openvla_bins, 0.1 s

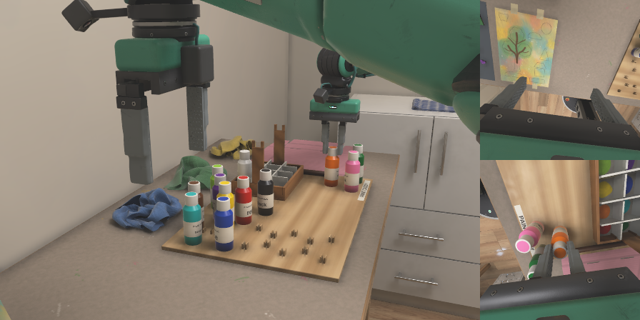R 225 -27 1144, 1 96 29, -93 -10 35, 24. L -72 -6 502, 1 95 30, 37 -28 89, 110. Base. Camera 1242, -1 -95 -30

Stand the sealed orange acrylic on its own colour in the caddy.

128 128 128 128 128 128 30 128 128 128 128 128 128 255 128 128 128
